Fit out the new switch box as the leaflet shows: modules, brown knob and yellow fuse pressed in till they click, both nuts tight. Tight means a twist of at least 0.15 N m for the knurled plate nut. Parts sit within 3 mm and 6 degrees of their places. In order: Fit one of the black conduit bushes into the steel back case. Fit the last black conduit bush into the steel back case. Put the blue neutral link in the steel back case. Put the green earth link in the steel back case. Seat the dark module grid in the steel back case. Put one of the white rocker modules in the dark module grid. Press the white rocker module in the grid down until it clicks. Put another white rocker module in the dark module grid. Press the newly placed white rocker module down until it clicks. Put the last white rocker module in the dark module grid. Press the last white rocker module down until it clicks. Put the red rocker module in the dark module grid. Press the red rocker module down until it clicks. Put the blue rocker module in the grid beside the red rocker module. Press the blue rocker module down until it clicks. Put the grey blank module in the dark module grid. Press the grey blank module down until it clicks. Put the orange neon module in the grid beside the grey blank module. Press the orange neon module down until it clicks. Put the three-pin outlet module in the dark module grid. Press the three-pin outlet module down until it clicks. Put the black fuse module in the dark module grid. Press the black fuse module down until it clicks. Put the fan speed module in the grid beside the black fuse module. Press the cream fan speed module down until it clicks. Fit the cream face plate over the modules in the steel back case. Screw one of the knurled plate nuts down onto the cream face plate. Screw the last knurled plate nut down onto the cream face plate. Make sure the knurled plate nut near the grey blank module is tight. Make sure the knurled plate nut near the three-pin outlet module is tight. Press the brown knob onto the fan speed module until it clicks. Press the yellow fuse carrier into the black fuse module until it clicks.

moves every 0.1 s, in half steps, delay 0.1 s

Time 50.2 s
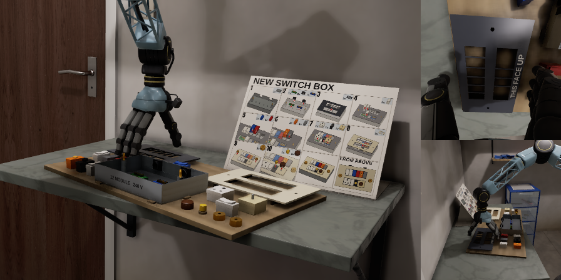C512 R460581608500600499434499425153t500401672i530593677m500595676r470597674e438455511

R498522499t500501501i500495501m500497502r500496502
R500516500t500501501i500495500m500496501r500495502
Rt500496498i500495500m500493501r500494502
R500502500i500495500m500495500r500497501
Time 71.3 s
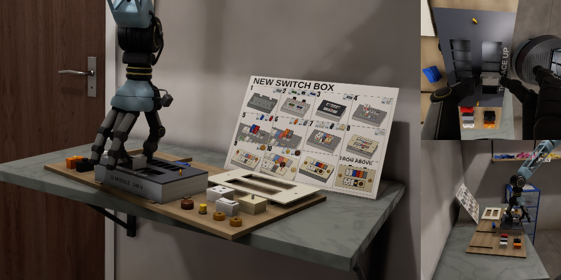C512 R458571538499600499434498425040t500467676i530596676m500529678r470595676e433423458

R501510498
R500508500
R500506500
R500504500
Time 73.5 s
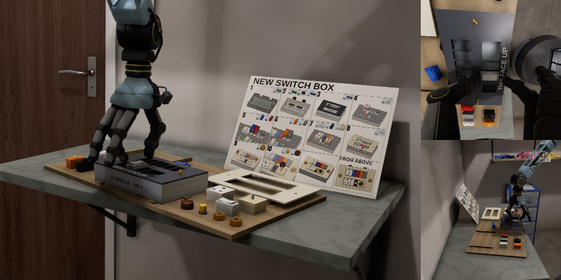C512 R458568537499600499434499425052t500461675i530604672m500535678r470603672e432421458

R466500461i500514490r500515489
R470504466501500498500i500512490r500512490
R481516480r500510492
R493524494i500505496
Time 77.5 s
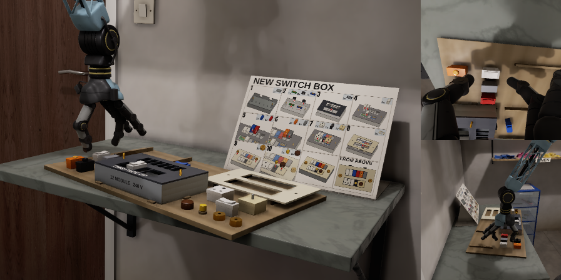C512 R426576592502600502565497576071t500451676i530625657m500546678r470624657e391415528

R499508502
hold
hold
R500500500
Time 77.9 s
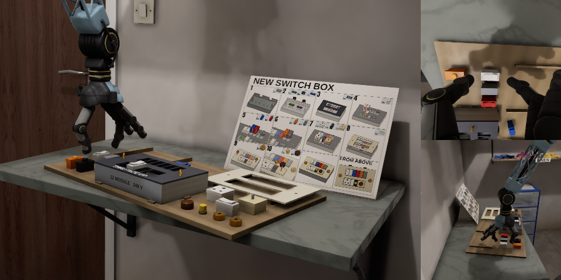C512 R426577593502600503566497575071t500451676i530625657m500546678r470624657e391416529

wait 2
R500506500t500504500m500497500
R502512501t500507500m500493500
R502518501498500499500t500510500m500490500
R500522500t500511500m500489500
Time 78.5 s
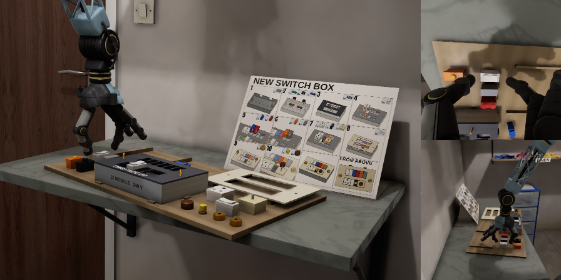C512 R426579593502600502566497575063t500455676i530625657m500542678r470624657e391417529

R498520499t500512500m500488500
R501514498t500504500m500498500
R502506499t500505499i500499501m500494499r500498502
Rt500508498i500495504m500488497r500493506
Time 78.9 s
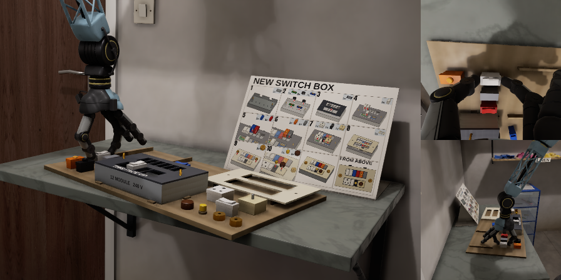C512 R426582593502600502566497575044t500465676i530625657m500532678r470624657e392419532

Rt500512497i500492507m500482495r500493506
R500500500i500493506r500492506
Rt500513497i500492506m500483495r500492506
Ri500492506r500492506
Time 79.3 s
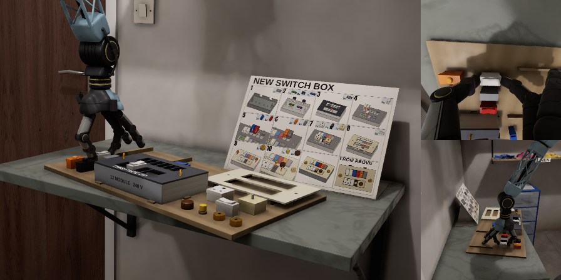C512 R426583593502600502566497575040t500467676i530618663m500530677r470616664e392420532

R500498500t500512497i500493505r500492505
R500492500i500492505r500492505
R501480498r500492505
R509462490i500495503r500492505
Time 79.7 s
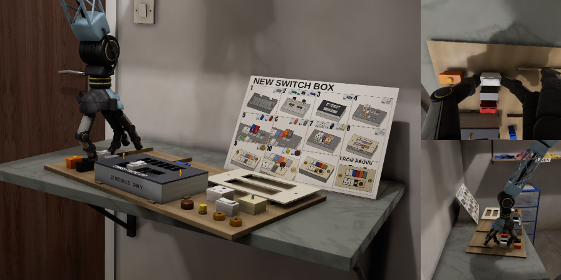C512 R426581593502600502566497575040t500467676i530608670m500530677r470606670e392419532

R521444479i500494503r500493504
R535434465
R547434453
R559448440i500495502r500498501
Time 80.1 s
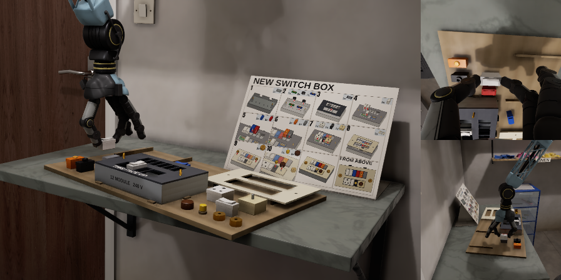C512 R432570588503600502566497575040t500467676i530601674m500530677r470599675e391413524

R568466430
R574484424i500495502
R577498422
R574506426
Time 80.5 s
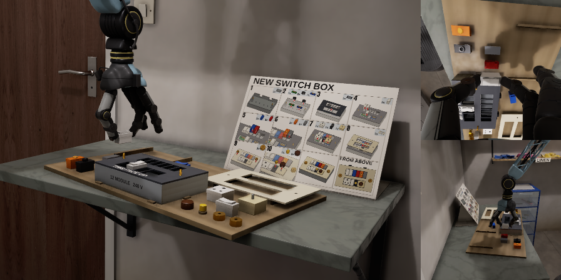C512 R446564573502600502566497575040t500467676i530596676m500530677r470598675e396408513

R568510432
R553512447
R536514463
R518514480
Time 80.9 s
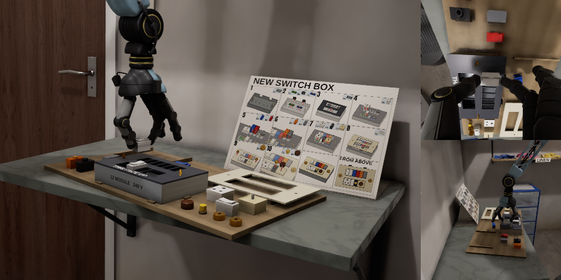C512 R459566560502600502566497575040t500467676i530595676m500530677r470598676e403409505

R509512492
R502510499
hold
R500502500
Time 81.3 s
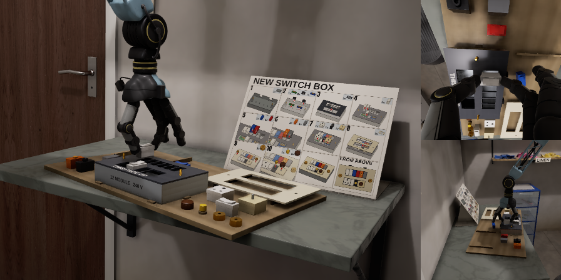C512 R461568558502600502566497575040t500467676i530595676m500530677r470598676e406410505

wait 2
R500502500
R498504499
R498508501
R499508502
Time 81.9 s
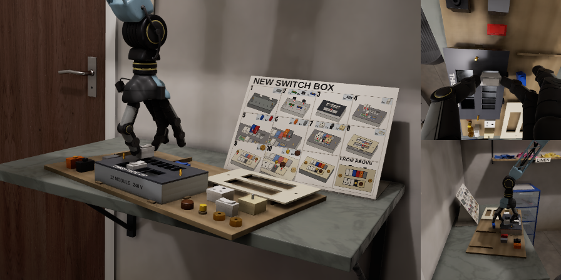C512 R461569558502600502566497575040t500467676i530595676m500530677r470598676e406411505

R500510500499500502500
R501510498
R500510500
R500508500
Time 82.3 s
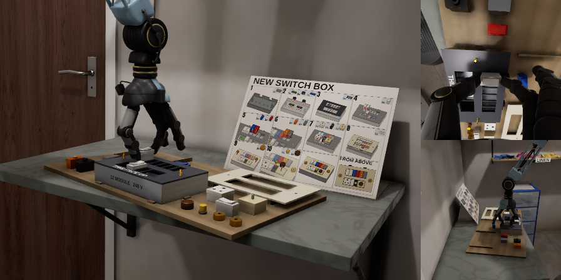C512 R461571558501600502566498575040t500467676i530595676m500530677r470598676e407412506

R500508500
R500508500
R500506500
hold
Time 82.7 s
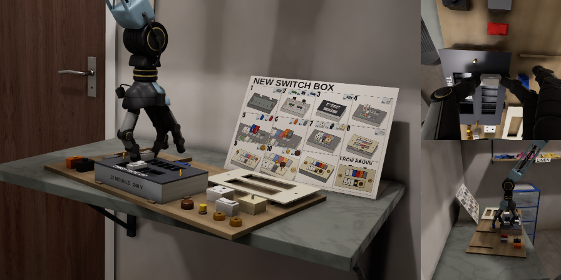C512 R461573558501600502566498575040t500467676i530595676m500530677r470598676e408413507

hold
R500500500
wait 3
R500502500t500507498m500489497
R500504500t500501500m500498500
Rt500499500m500501500
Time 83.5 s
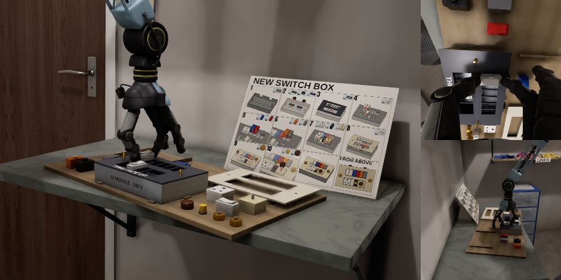C512 R461573558501600502566498575040t500467676i530595676m500530678r470598676e408413507

hold
Rt500499500
R498502499t500498500m500501500
R498494499t500495500m500504500
R498486499t500494500
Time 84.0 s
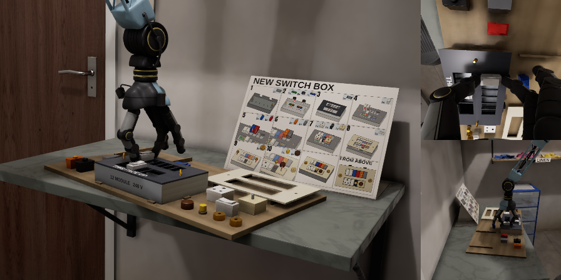C512 R461573558501600501566498575044t500466675i530595676m500533678r470598676e408413507

R500474500i500504498r500503498
R503468503t500498500i500515492r500515491
R516476517i500520488r500520487
R528490533499500502500i500519488
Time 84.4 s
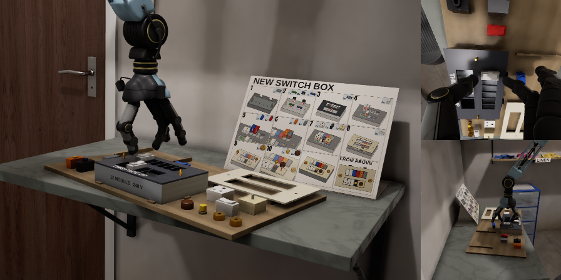C512 R461567559502600502566498575052t500461675i530604672m500536678r470606671e406411505

R534502539497500503500i500515489r500513490
R532506534r500509493
R517514520i500506495
R507524506r500503497
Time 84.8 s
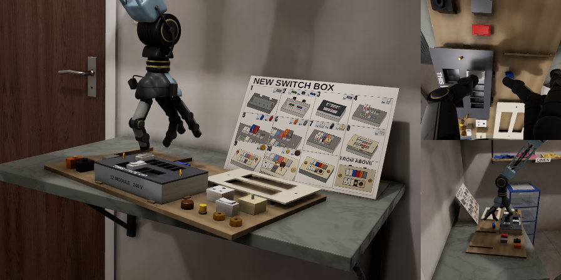C512 R467568566500600500566500575052t500461675i530621659m500536678r470622659e409415509

R500526500i500502498
R500522500r500501499
R500522500t500500501
hold
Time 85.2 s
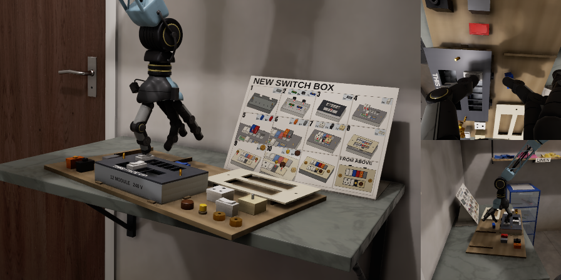C512 R468570566499600499566501575051t500461675i530624657m500536678r470624657e411418511

Rt500500502i500501500
hold
Rt500497502m500503500
R501512498t500492502m500507500
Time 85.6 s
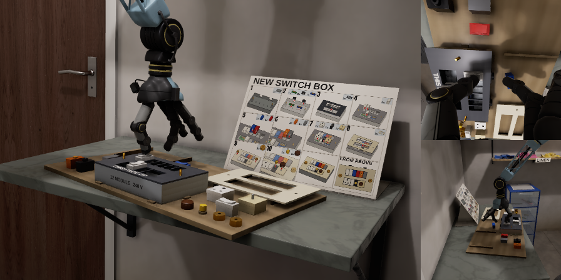C512 R468570566499600498566502575052t500462675i530625657m500536678r470625657e411418511

R504502495505504497500t500487502m500510500
R513488477506514495500t500485502
R526474453504526495500t500485501
R544468429503542497500t500495500
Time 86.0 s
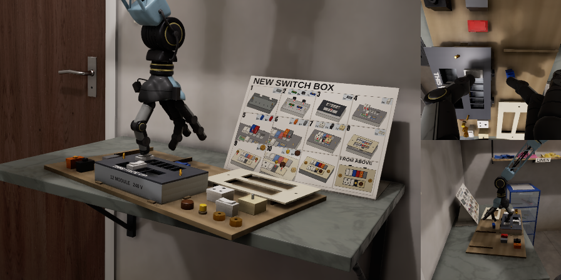C512 R470569564500600500571500570071t500451677i530625657m500545678r470625657e411417510

R556474410502556499500t500502499
R565486398501564498500
R567492392501568498500t500504499
R567496392501568498500
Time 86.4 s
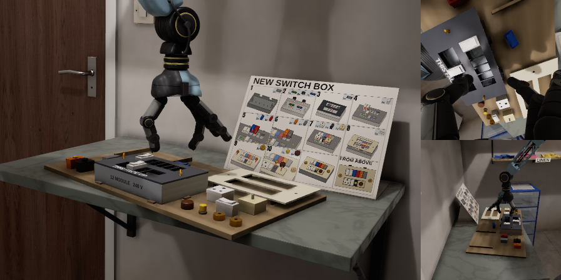C512 R482564544501600501593499536073t500450676i530625657m500546678r470625657e410413503

R569498391501568498500
R569504393498566499500
R566510394498566499500
R565524398499564498500
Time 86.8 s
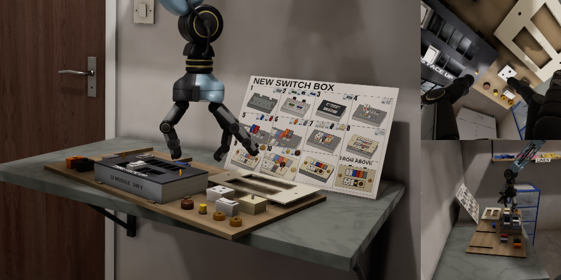C512 R496564522502600500599498486072t500451676i530625657m500546678r470625657e414414498

R562536403499562498500
R554544416499554498500
R543544431499542498500
R529536452499528498500
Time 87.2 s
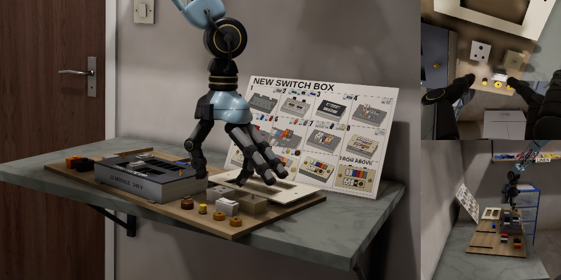C512 R509572503502600498584497446072t500451676i530625657m500546678r470625657e423421496

R516526475501516498500
R507514492
R501508496
R498504499498500499500
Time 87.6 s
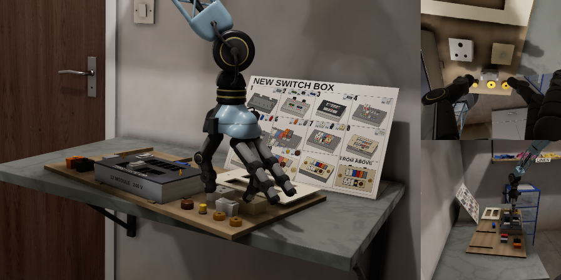C512 R512577498503600498578497438072t500451676i530625657m500546678r470625657e427426495

Re501500496
hold
R501498498
hold
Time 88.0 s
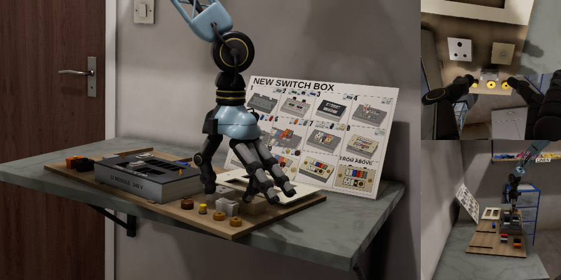C512 R512577498503600498578496438072t500451676i530625657m500546678r470625657e428426494

hold
R500506500t500503500m500497500
R500512500502500501500t500507500m500493500
R500518500t500510500m500490500
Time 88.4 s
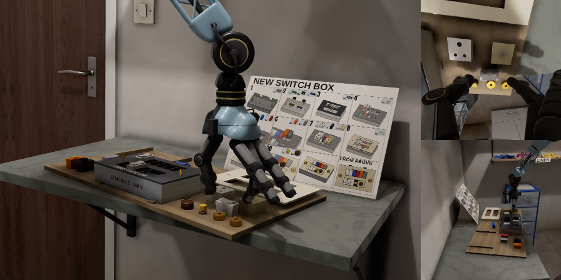C512 R512578498503600498578496438069t500453676i530625657m500545678r470625657e428426494

R498520499t500512500m500489500
R498520501t500512500m500488500
R499516502t500511500m500489500
Rt500503499i500499501m500495499r500499501
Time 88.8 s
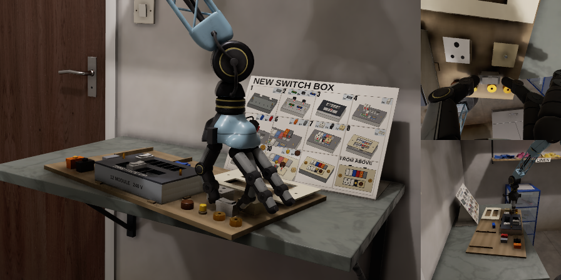C512 R511582498502600498578497438044t500465676i530625657m500532678r470625657e430428494

Rt500506498i500496503m500490497r500494505
Rt500510497i500492507m500483495r500493506
Ri500493506r500492506
Rt500511497i500492506m500483495r500492506
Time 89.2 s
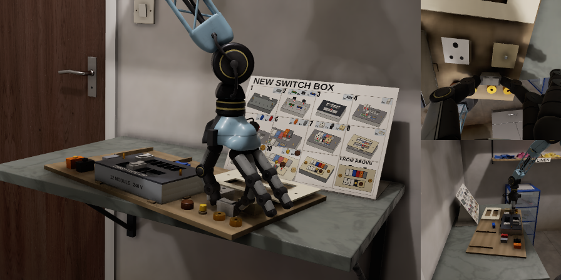C512 R512582498502600498578497438040t500467675i530620661m500530677r470619661e430429494

Ri500492506r500492506
Ri500492506r500492505
R498492499i500492505r500492505
R497480503500496500500i500494504r500492505
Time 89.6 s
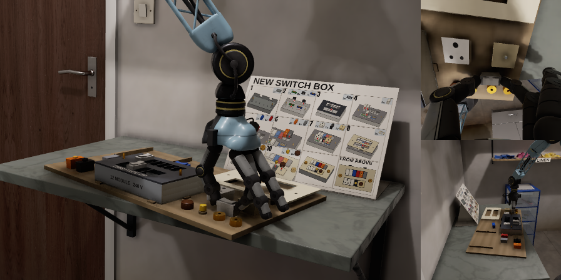C512 R512582498502600498578497438040t500467675i530611668m500530677r470609668e430429494

R487460515500488500500i500497502r500492505
R476444531500478500500i500496502r500492505
R458434550500462500500i500498501r500493504
R445436565500448500500
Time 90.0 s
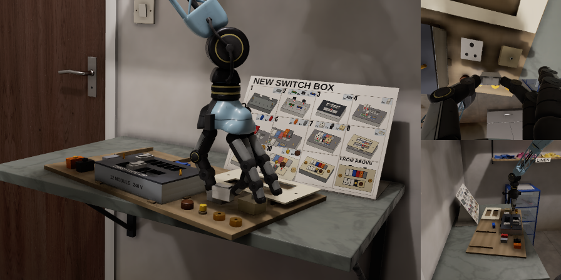C512 R508573502503600499585497447040t500467675i530604672m500530677r470600674e426423494

R435448579500440500500i500497501
R430464588498436501500
R425482593498430501500
R424494595499428502500i500495502r500499500
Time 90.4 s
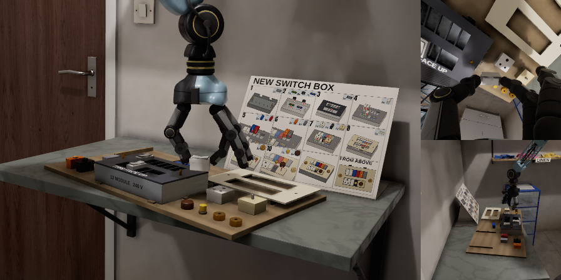C512 R494564519504600500599496490040t500467675i530601674m500530677r470597676e415413495

R422500594500428500500
R422502596500428500500i500495502r500499500
R422506596501428502500
R428508589501432502500
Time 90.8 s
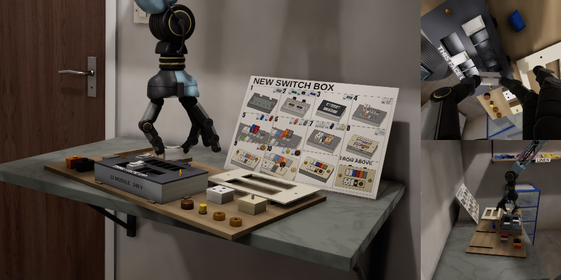C512 R478564539504600501591496542040t500467675i530596676m500530677r470596676e408409498

R441514574499444502500
R454514557500458500500
R471514533502474501500
R487512515502488501500
